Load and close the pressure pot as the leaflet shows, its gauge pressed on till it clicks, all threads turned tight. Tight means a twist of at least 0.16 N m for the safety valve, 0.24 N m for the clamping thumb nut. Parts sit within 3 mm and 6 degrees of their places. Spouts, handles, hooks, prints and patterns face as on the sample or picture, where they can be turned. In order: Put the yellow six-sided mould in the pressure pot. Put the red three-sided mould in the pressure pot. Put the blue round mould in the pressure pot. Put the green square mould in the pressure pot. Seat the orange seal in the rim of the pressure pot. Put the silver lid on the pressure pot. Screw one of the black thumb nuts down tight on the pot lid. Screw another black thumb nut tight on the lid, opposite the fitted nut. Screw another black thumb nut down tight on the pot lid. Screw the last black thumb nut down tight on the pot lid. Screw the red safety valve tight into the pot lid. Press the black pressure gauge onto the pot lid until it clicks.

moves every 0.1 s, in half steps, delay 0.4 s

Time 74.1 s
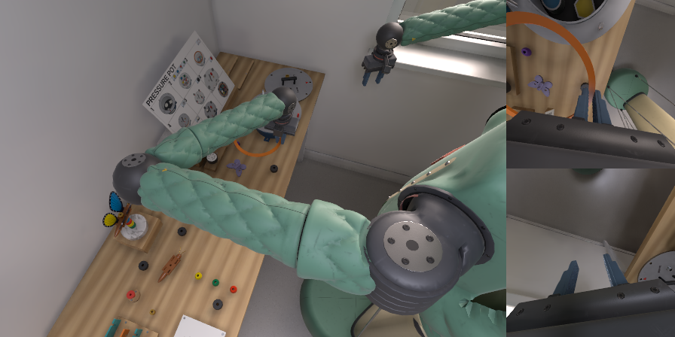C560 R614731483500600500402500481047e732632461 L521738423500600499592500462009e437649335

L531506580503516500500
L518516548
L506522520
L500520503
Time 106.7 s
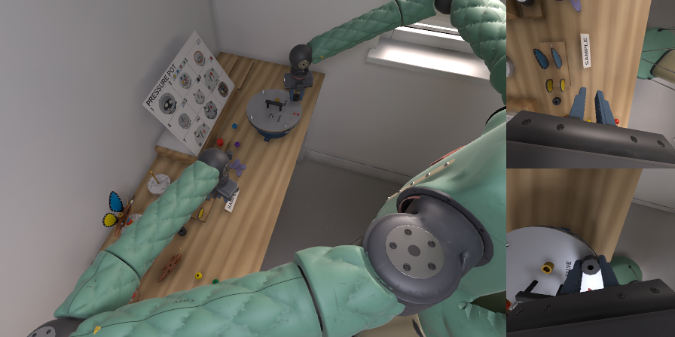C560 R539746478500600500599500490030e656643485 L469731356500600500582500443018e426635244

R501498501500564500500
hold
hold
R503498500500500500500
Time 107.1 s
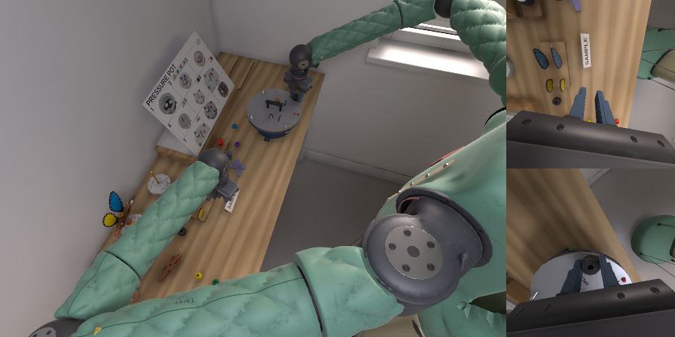C560 R539746478500600500562500421030e657645484 L469731355500600500582500443018e426635244

hold
hold
hold
hold
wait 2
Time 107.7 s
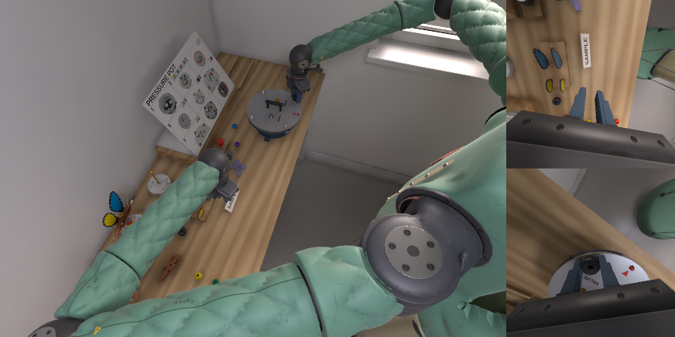C560 R539746478500600500547500412030e657646484 L469731356500600500582500443018e426635244

hold
hold
R503498500500500500514
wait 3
R503496497500488500500
R501496499500448500500
R500498500500410500500
R501498501500394500500e482490502
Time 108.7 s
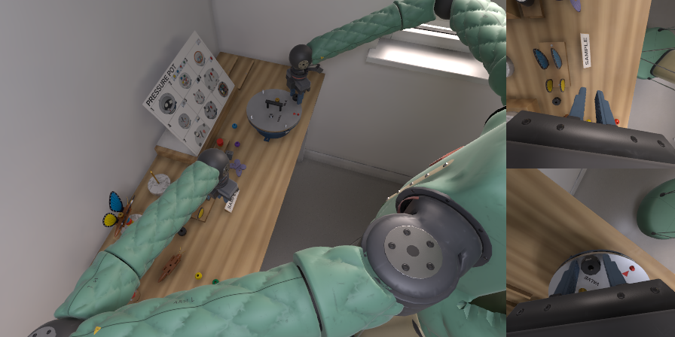C560 R539747479500600500547500412044e657646484 L469731356500600500582500443018e426635244

R503498500500390500500
R503496500501388501500
R503498500501390501500e484490502
R503498500500390500500
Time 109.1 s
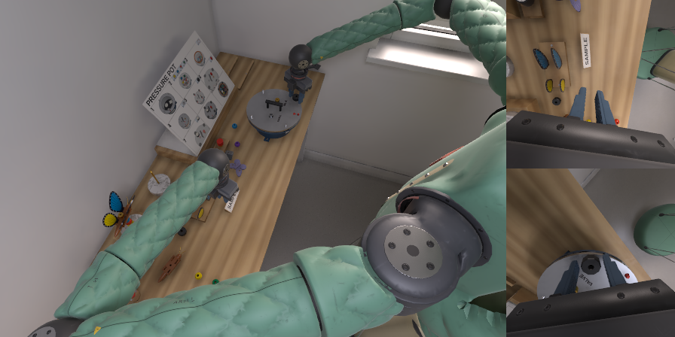C560 R538747479500600500580500440044e656644484 L469731355500600500582500443018e426635244

R503496500500390500500
R503496500500388500500e483494500
R504498499500388500500
R501498499500388500500
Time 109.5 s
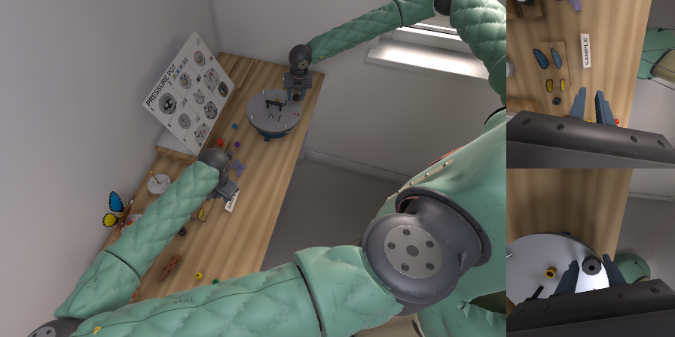C560 R538747479500600500599500516044e655641485 L469731356500600500582500443018e426635243

R501498499500392500500e480496500
R503496500500392500500
R503496500500388500500e483494500
R504498499501388501500
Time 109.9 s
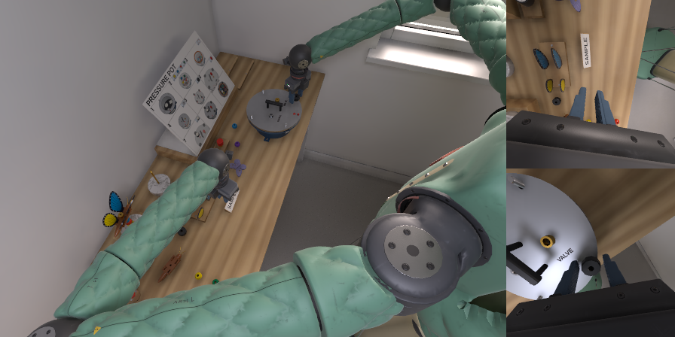C560 R538747479500600500555500583044e654639485 L469731356500600500582500443018e426635244

R501498499501390501500e483496500
R503498500500390500500
R503496500500390500500e480494500
R503498500500390500500
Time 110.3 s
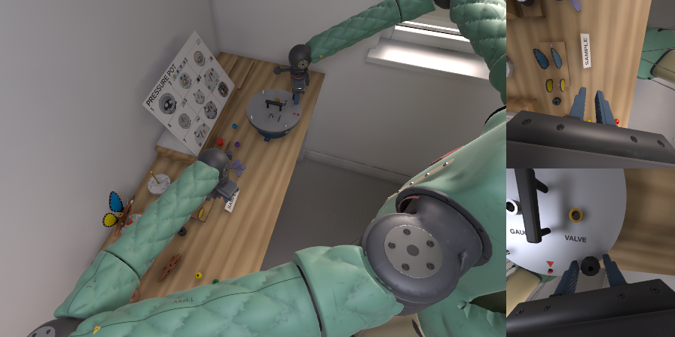C560 R538746479500600500479500598044e653637485 L469731356500600500582500443018e426634244

R503496500500390500500
R504498499500390500500e483496500
R504498499500390500500
R503498500500390500500
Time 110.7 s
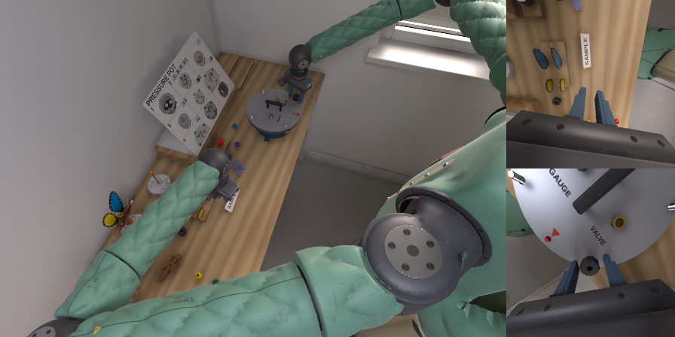C560 R538747479500600500415499552044e652634485 L469731356500600500582500443018e426635244

R503496500500388500500e479498499
R503498500500392500500
R503496500500392500500
R504500499500390500500e486502500
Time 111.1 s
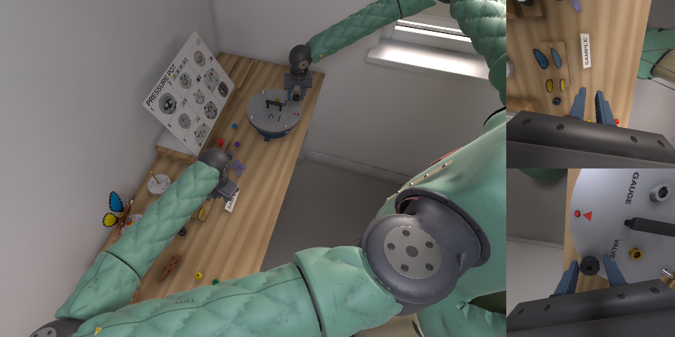C560 R538747479500600500403500474044e651633486 L469731356500600500582500443018e426635243

R501496499501402501500 Le497504511
R501496499501442501500
hold
hold
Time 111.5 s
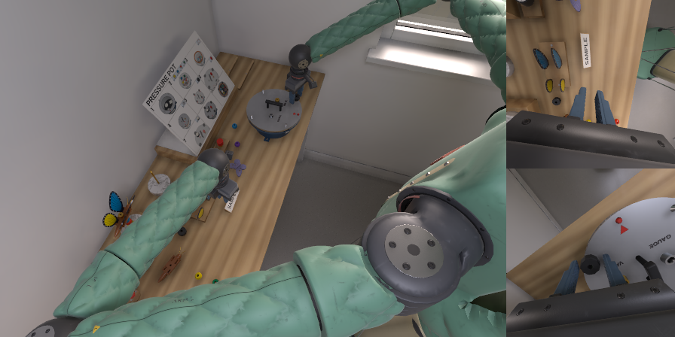C560 R538747479500600500451500413044e650631486 L469731355500600500582500443018e426635244

R503498500500500500460
R503498500500500500460
R503498500500500500460
R503498500500502500490
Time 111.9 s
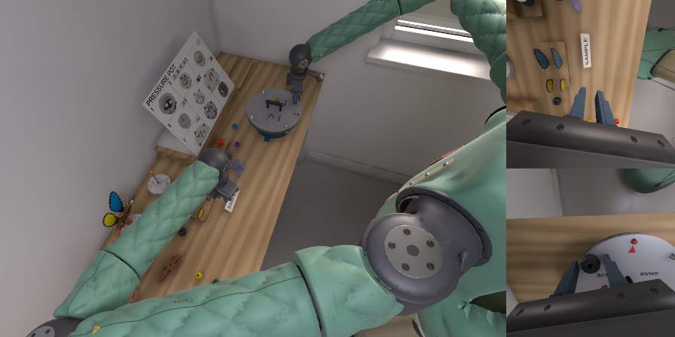C560 R538747479499600500485500401044e650629486 L469731355500600500582500443018e426634244

R503498500500514500490
R503498500500554500490
R503498500500592500500
R503498500500606500500
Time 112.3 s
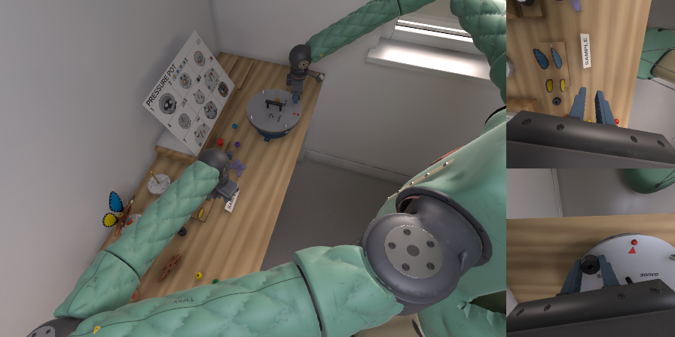C560 R538747479500600500485500401030e650629486 L469731356500600500582500443018e426634244

R501498499500610500500e490518499
R501498499500610500500
R501498499499610501500e490514499
R501498499499612501500
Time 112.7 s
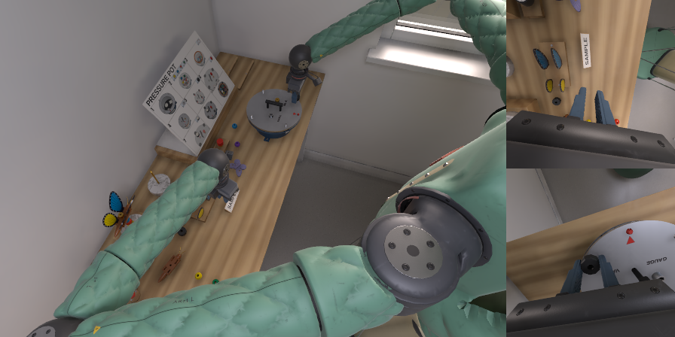C560 R538747479500600500443500418030e651631486 L469731356500600500582500443018e426634244

R500498497499612501500
R500498497499610501500e490518499
R500498497499610501500
R500498497499612501500
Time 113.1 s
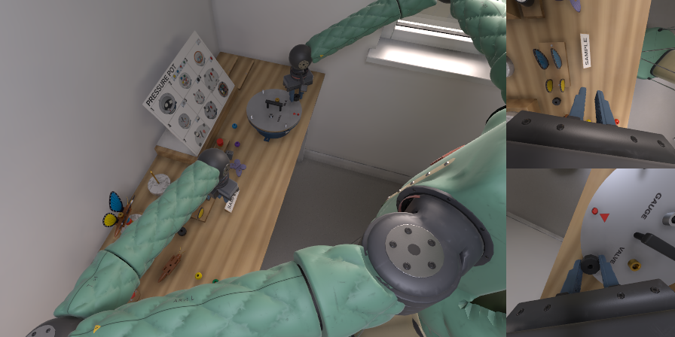C560 R539747479500600501401500484030e651633485 L469731356500600500582500443018e426634244

R499498499499612501500e490518499
R499498499499610501500
R497498497499610501500
R496498499499610501500e490518499
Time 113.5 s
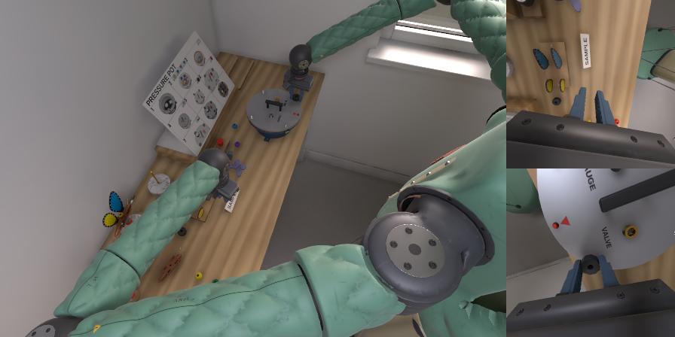C560 R539747479500600500420500561030e653635485 L469731356500600500582500443018e426634244

R497498500500612503500
R497498500500612503500e493518499
R497498500500610503500
R496498501500612503500e493516499
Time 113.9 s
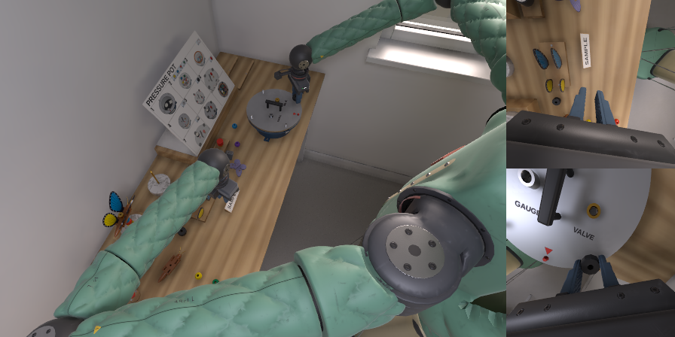C560 R539747479501600500488500599030e653637485 L469731356500600500582500443018e426634244

R496498501500610503500
R497498503500610503500
R497498503500610503500e494520497
R497498503501610501500
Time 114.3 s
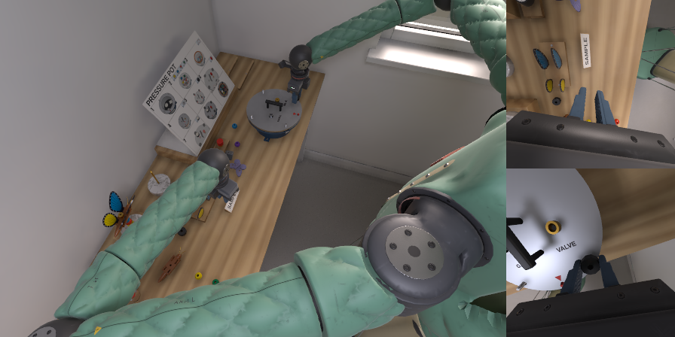C560 R539747478501600500564500577030e654640485 L469731355500600500582500443018e426635244

R499498504501612501500e493514499
R500498503501610501500
R500498503501612501500
R500498503501610501500e494518497
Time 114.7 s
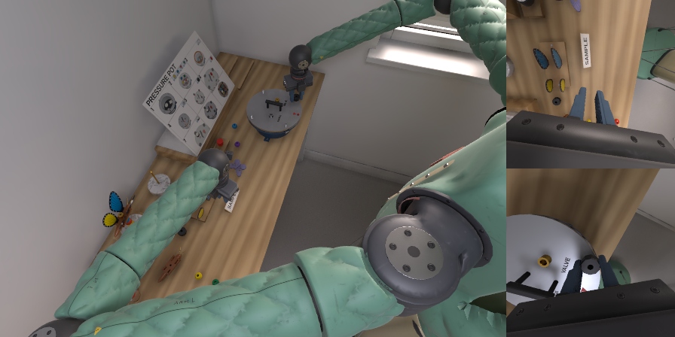C560 R539747478501600500600499507030e655642485 L469731355500600500582500443018e426634244

R500498503501598501500
R501498501501558501500
hold
hold
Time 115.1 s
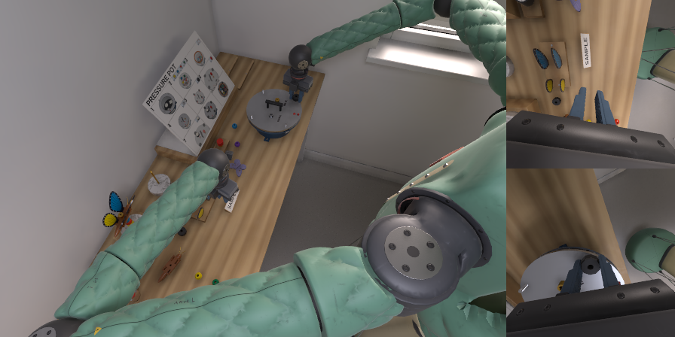C560 R538747478500600499574500433030e657645484 L469731356500600500582500443018e426635244

R501498501501500501514
hold
hold
hold
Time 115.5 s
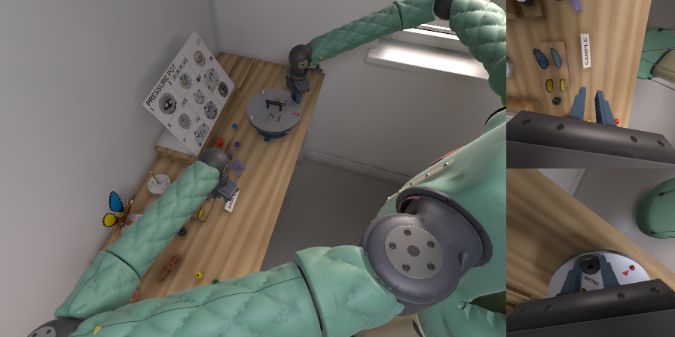C560 R538747478500600499546500411030e657646484 L469731356500600500582500443018e426634244

R503498500500498500500
R503496500500468500500
R504496499500424500500e484492502
R504496499501398501500
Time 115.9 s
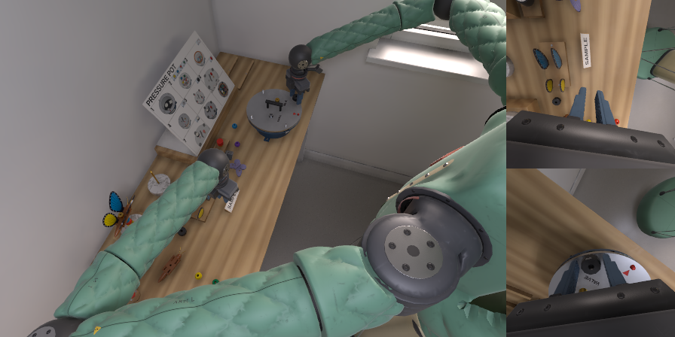C560 R538747479500600500546500411044e657646484 L469731356500600500582500443018e426634244

R503498500501392501500
R503498500500390500500e482490502
R503498500500388500500
R503496500500390500500
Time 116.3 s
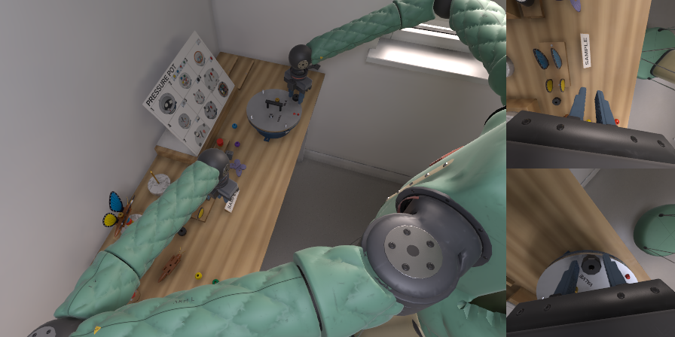C560 R538747479500600500581500441044e656644484 L469731356500600500582500443018e426635244

R504498499500392500500e483494500
R503496500501390501500
R501496499501388501500
R501500499500390500500e480496500
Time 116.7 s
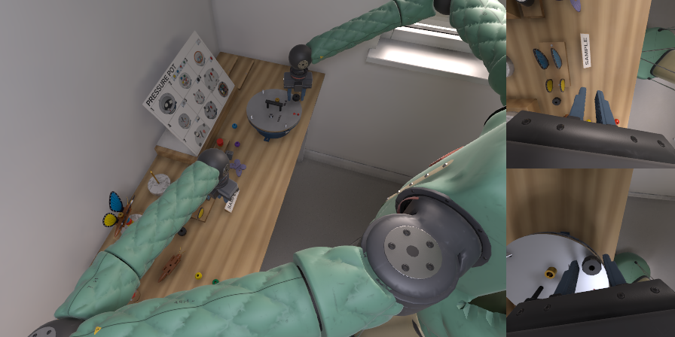C560 R538747479500600500599500517044e655642485 L469731356500600500582500443018e426635244

R503498500500390500500
R503496500500388500500
R504498499500392500500e480496500
R501498499500390500500
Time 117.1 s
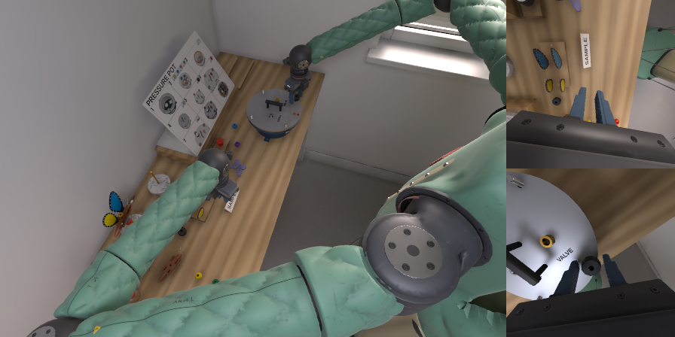C560 R538747479500600500557500582044e654639485 L469731355500600500582500443018e426634244

R501496499501388501500e480494500
R503498500501390501500
R504498501500390500500
R503498500500390500500e483494500
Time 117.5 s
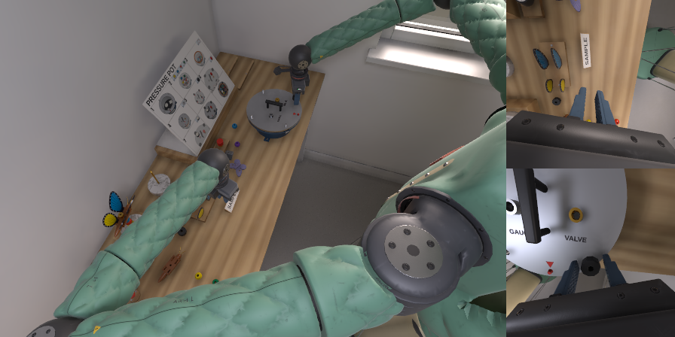C560 R538747479500600500479500598044e653637485 L469731356500600500582500443018e426634244

R503496500500392500500
R503496500500392500500
R504498499500390500500e483496500
R504498499500390500500
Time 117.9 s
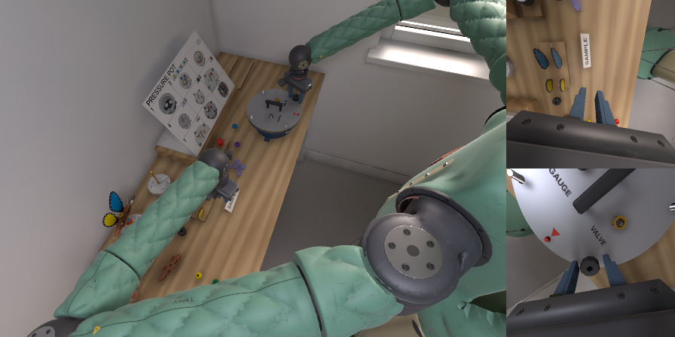C560 R538747479500600500414500552044e652635485 L469731356500600500582500443018e426634244

R503496500500390500500
R503496500500388500500
R503498500500392500500e479498499
R503498500500392500500
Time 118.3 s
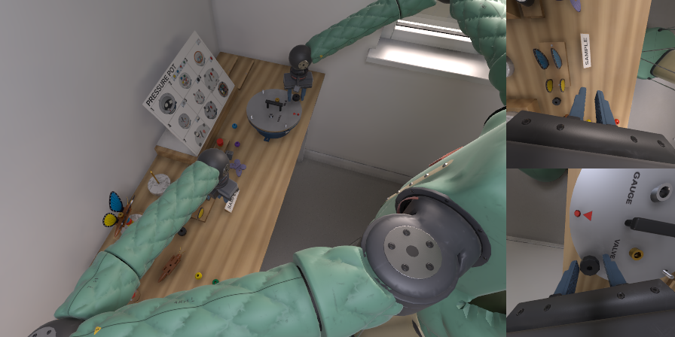C560 R538747479500600500403500475044e651632486 L469731355500600500582500443018e426635243

R501498499501392501500
R503500497501420501500
R501496499500466500500
R503496500
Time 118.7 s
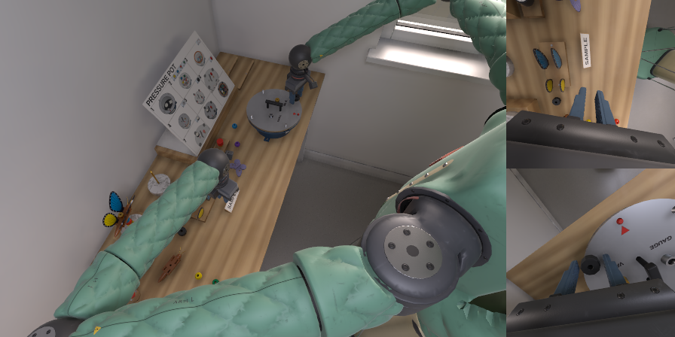C560 R538746479500600500451500413044e650631486 L469730356500600500582500443018e426634244

R503498500500500500460
R503498500500500500460
R503498500500500500460
R503496500500500500460
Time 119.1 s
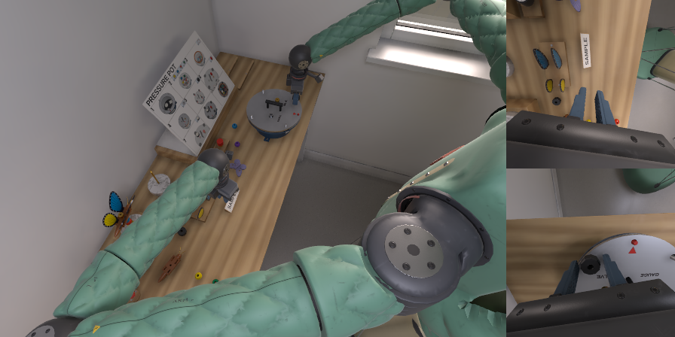C560 R538747479500600500485500401044e650631486 L469731356500600500582500443018e426634244

R503496500501500501490
R503496500501500501490
R503496500500502500490
R503496500500532500500e483504500
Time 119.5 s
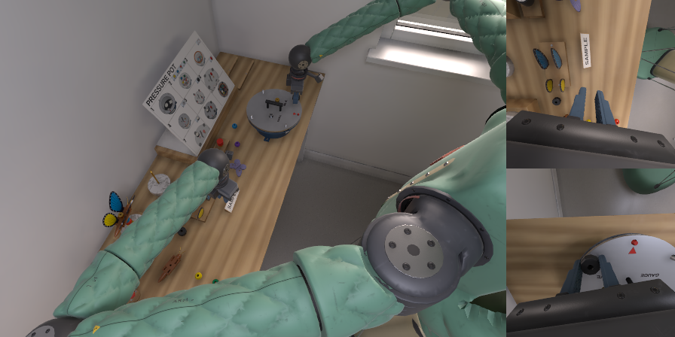C560 R538747479500600500485500401030e650631486 L469731355500600500582500443018e426634244

R503496500500576500500 Le497506511
R503496500500602500500
R503496500500610500500
R503496500500614500500
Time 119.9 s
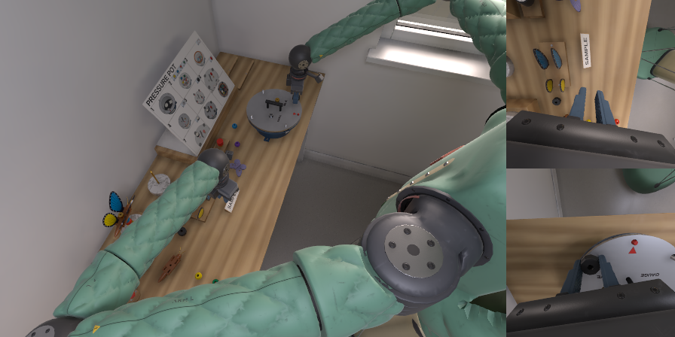C560 R538747479500600500477500403030e650630486 L469731356500600500582500443018e426635244

R503496497500612500500
R501496499500610500500e487516499
R500496497500608500500
R500496497500610500500
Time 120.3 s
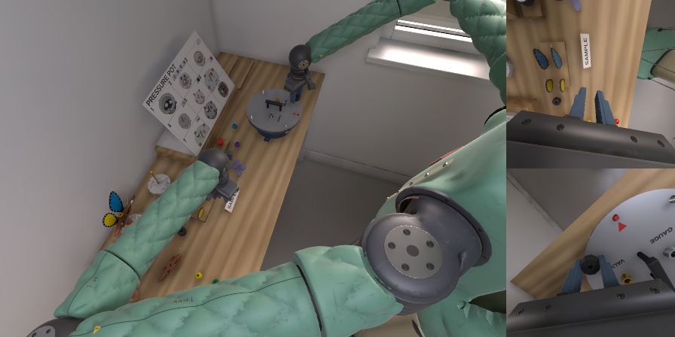C560 R538747479500600500415500447030e651632486 L469731356500600500582500443018e426634244

R500496497499612501500e490518499
R500496497499610501500
R500496497499608501500
R499496499499610501500e490518499
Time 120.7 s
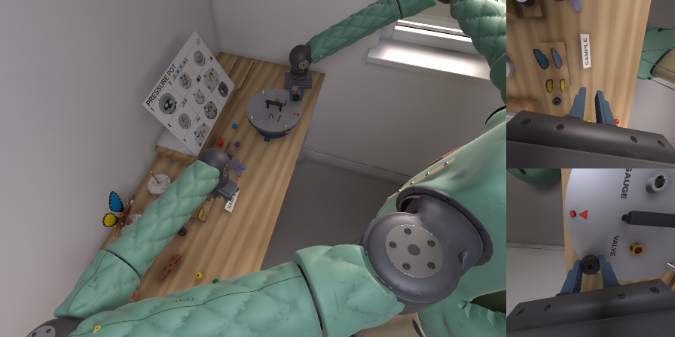C560 R539747479500600500403500524030e652634485 L469731356500600500582500443018e426634244

R497496497499610501500
R496496499499610501500
R496496499499610501500e490516499
R497496500499612501500
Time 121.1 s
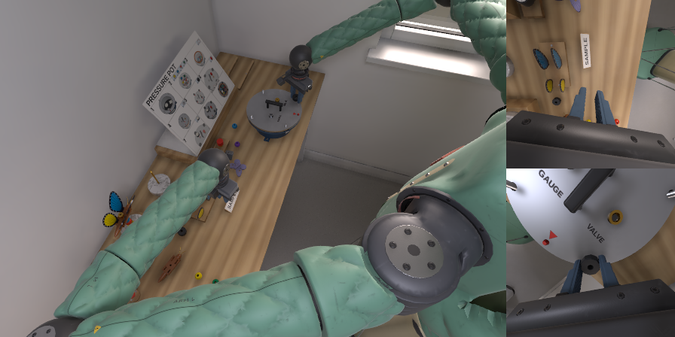C560 R539747479500600500451500587030e653636485 L469731356500600500582500443018e426634244

R497496500500610503500
R496496501500610503500e493516499
R496496501500610503500
R497498503501612501500
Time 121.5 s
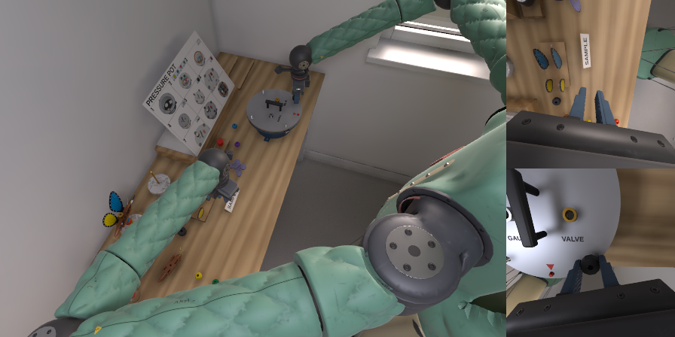C560 R539747478500600500529500596030e654638485 L469731356500600500582500443018e426635244

R497498503501610501500e491520497
R497498503501610501500
R499498504501612501500e493514499
R499498504501608501500
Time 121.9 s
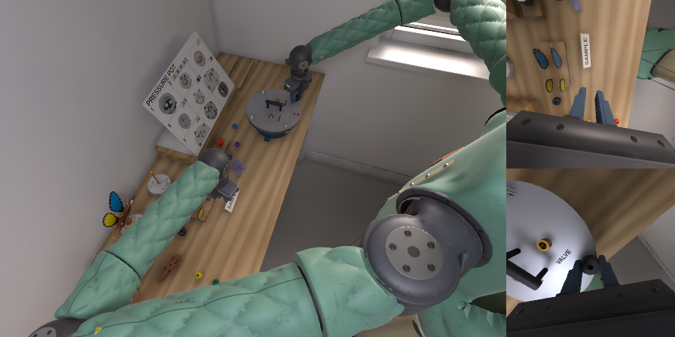C560 R539747478500600500589500545030e655641485 L469731355500600500582500443018e426635244

R500498503501612501500
R500498503501610501500e494518497
R500498503501608501500
R500498503501580501500
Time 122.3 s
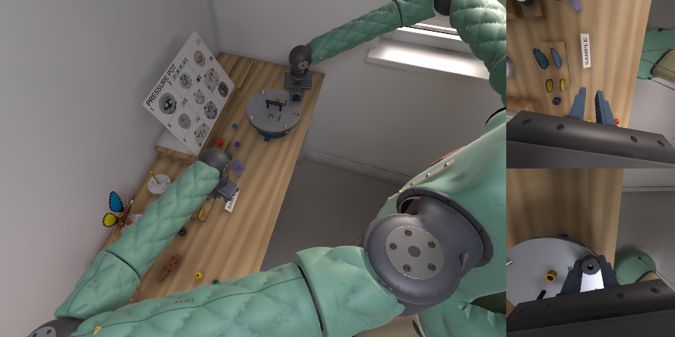C560 R539747478500600500594500467030e656643485 L469731355500600500582500443018e426635244

R501496501501536501500
hold
hold
R501496501501498501514
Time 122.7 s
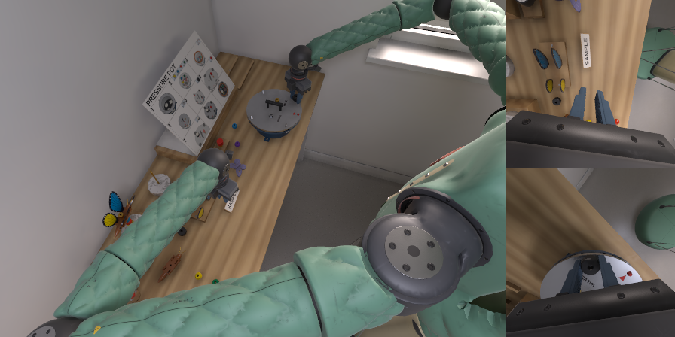C560 R538747478500600500549500413030e657646484 L469731356500600500582500443018e426634244

hold
hold
R504498501500500500500
R506498500500498500500
R503498500500466500500
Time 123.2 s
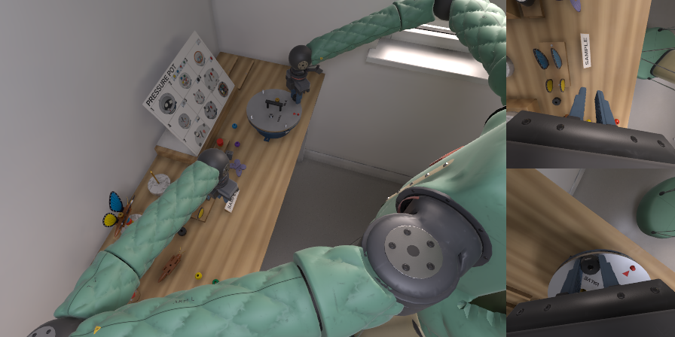C560 R538747478500600500546500411034e657647484 L469731356500600500582500443018e426634244

R503498500500422500500e482492502
R503498500501396501500
R501496499501386501500
R503498497500384500500e482488502
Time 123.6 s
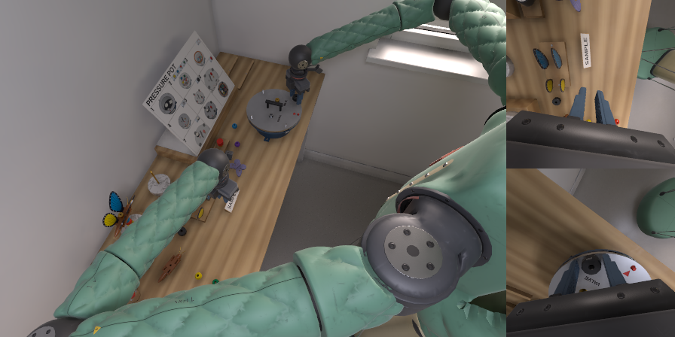C560 R538747479500600500549500413044e657646484 L469731356500600500582500443018e426634244

R503496500500384500500
R503496500500386500500
R504498499500388500500e483496500
R503498500501386501500
